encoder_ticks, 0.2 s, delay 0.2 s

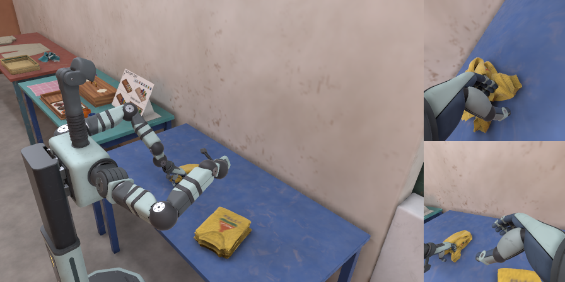R joints 166 86 31 105 44 -29 -33, 480 -314 326, 2 79 -62, 100 -2 1, 60, tips 13 3 105, 18 76 106, 3 75 105, -10 76 102. L joints 103 -1 48 95 45 27 -3, 512 -8 24, 0 0 -100, -99 12 0, 46, tips 12 -10 104, 18 -68 106, 4 -69 105, -10 -70 102. Torso joints 735. Base. Camera -313 -1222 1151, 56 65 -51, 76 -64 2
3936,3026,2405,3245,2553,1713,1670,60,13,3,105,18,76,106,3,75,105,-10,76,102,3223,2040,2594,3128,2562,2355,2015,46,12,-10,104,18,-68,106,4,-69,105,-10,-70,102,735,0,0,2048

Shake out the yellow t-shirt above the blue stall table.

3934,3024,2404,3243,2550,1712,1671,60,13,3,105,18,76,106,3,75,105,-10,77,102,3212,2037,2588,3118,2554,2358,2010,46,12,-10,104,18,-68,106,4,-68,105,-10,-69,102,735,0,0,2048
